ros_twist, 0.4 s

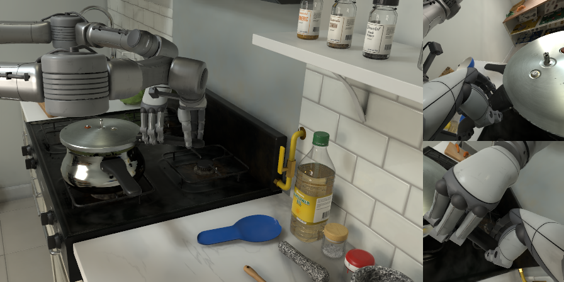R 682 -264 1095, 4 -2 -100, 54 84 0, 30, tips 14 25 134, 24 71 135, 7 71 135, -11 68 131. L 597 -213 1099, 4 -3 -100, 54 84 -1, 40, tips 14 -21 134, 26 -77 135, 7 -76 135, -11 -75 131. Base. Camera 189 -1244 1561, 46 80 -39, 87 -48 4

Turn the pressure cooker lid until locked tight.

right_twist: {linear: {x: -0.069, y: -0.085, z: 0.001}, angular: {x: -0.01, y: 0.00, z: -0.46}}
right_gripper: {position: 0.015}
right_thumb: {thumb_x: -0.003, thumb_y: -0.001, thumb_z: 0.000}
right_index: {index_x: 0.000, index_y: 0.000, index_z: 0.000}
right_middle: {middle_x: 0.000, middle_y: 0.000, middle_z: 0.000}
right_ring: {ring_x: 0.000, ring_y: 0.000, ring_z: 0.000}
left_twist: {linear: {x: -0.043, y: -0.049, z: 0.000}, angular: {x: 0.00, y: 0.01, z: -0.45}}
left_gripper: {position: 0.025}
left_thumb: {thumb_x: 0.000, thumb_y: 0.000, thumb_z: -0.002}
left_index: {index_x: 0.000, index_y: 0.000, index_z: 0.000}
left_middle: {middle_x: 0.000, middle_y: 0.000, middle_z: 0.000}
left_ring: {ring_x: 0.000, ring_y: 0.000, ring_z: 0.000}
cmd_vel: {linear: {x: 0.000, y: 0.000}, angular: {z: 0.000}}
